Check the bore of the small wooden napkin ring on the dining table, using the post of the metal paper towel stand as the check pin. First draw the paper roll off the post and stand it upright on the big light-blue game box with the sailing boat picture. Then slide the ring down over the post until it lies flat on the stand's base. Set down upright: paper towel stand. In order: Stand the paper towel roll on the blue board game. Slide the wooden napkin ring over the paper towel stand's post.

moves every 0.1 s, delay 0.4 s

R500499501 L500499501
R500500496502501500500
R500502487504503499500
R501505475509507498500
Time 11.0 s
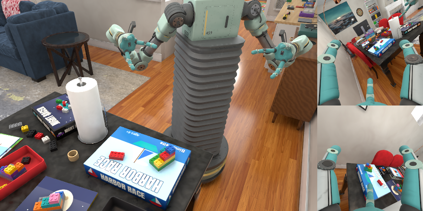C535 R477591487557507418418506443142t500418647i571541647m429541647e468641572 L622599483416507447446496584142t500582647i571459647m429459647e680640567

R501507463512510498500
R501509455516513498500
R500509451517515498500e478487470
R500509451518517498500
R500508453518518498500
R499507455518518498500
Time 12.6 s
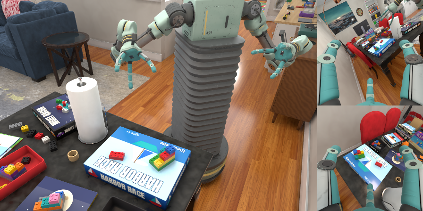C535 R474601446515552416404529501142t500418647i571541647m429541647e444618541 L621599483416507447446496584142t500582647i571459647m429459647e680639567

R483498487516519498500
R480497491516519497500
R477497495515519497500
R472496500515520496500
R469496504514520496500
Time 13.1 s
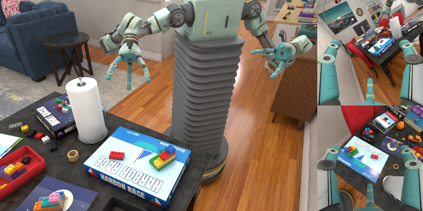C535 R469602436496570429409526531142t500418647i571541647m429541647e436595528 L621599483416507447446496584142t500582647i571459647m429459647e680640567

R464495510513521495500
R461495514511521494500
R456495520510522494500
R452496525508522494500
R448497530507523494500
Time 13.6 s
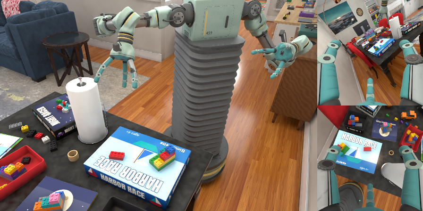C535 R460602434484584448422521558142t500418647i571541647m429541647e433571522 L621599483416507447446496584142t500582647i571459647m429459647e680640567

R444499535506524494500e497524514
R445499536504523495500e495513519
R449499535502521497500e493503523
R455498531501518498500e493499524
R464498526500514499500e494496520
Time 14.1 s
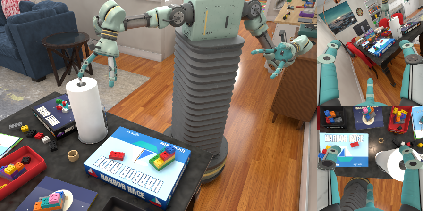C535 R443601441479591465444518581142t500418647i571541647m429541647e433575523 L621599483416507447446496584142t500582647i571459647m429459647e680640567

R472498520500511499500e496498515
R483497513e498498508
Re499498503
hold
hold
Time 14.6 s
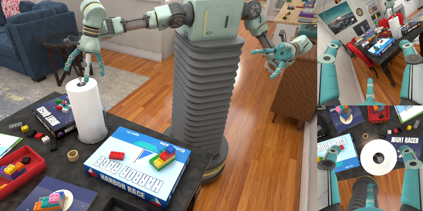C535 R423601454476594474469518593142t500418647i571541647m429541647e431578531 L621599483416507447446496584142t500582647i571459647m429459647e680640567

hold
hold
hold
R502499500
R505499497500499501500
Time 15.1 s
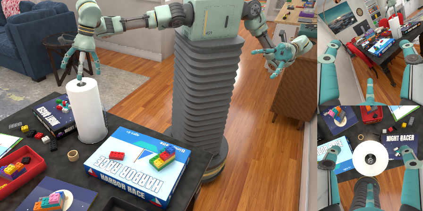C535 R419601457475594476474518595142t500418647i571541647m429541647e431578534 L621599483416507447446496584142t500582647i571459647m429459647e680640567

R508500494
R511500491500498501500
R514500488500497500500
R517500485501496500500
R519500483501496500500e504490485
R521500482501496501500e505489482
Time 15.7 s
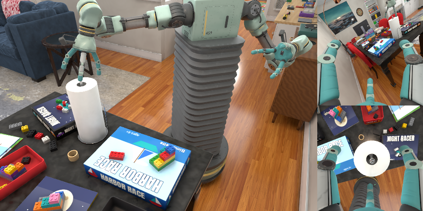C535 R420601455475594476473517595142t500418647i571541647m429541647e431578533 L621599483416507447446496584142t500582647i571459647m429459647e680640567

R521499482500496501500
R521498483500496501500
R520497484500497501500
R518497486500498501500
R515496489500499502500
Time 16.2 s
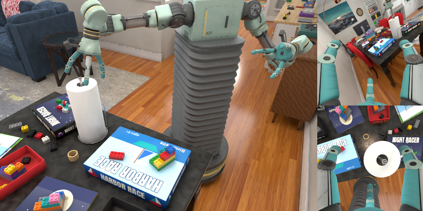C535 R426602449475594476469516594142t500418647i571541647m429541647e432574528 L621599483416507447446496584142t500582647i571459647m429459647e680640567

R512496491500500502500e504475491 Le500500500
R508495495501501502500e504472493
R503494498500503501500e503468498
R497494503500505501500e502468503
R492495507500507501500e502469505
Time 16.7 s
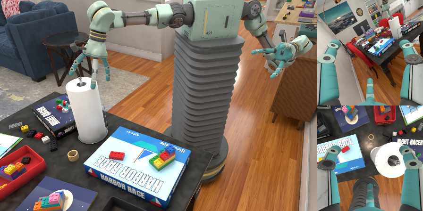C535 R433602442474593475465515593142t500418647i571541647m429541647e433567523 L621599483416507447446496584142t500582647i571459647m429459647e680640567

R489496511500508500500e501472509
R486496513499509500500e501473511
R483497516499510500500e500476514
R481497518499511499500e500478515
R480498520499511499500e500480515
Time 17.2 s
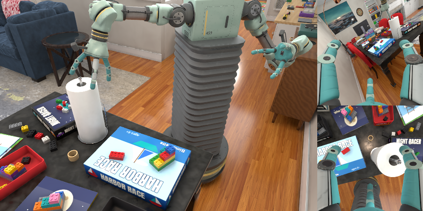C535 R433601441471593477470514594142t500418647i571541647m429541647e434557522 L621599483416507447446496584142t500582647i571459647m429459647e680639567

R480498521499511499500e500482515
R481499521499511499500e500485515
R482499520499510498500e499490514
R484500519499510498500e499492513
R486500517499508498500e499494511
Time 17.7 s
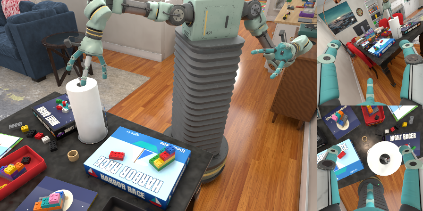C535 R426600447469593480483515597142t500418647i571541647m429541647e434547528 L621599483416507447446496584142t500582647i571459647m429459647e680639567

R489500514499507499500e500494508
R492499510
R496499507499503500500
R498498504
hold
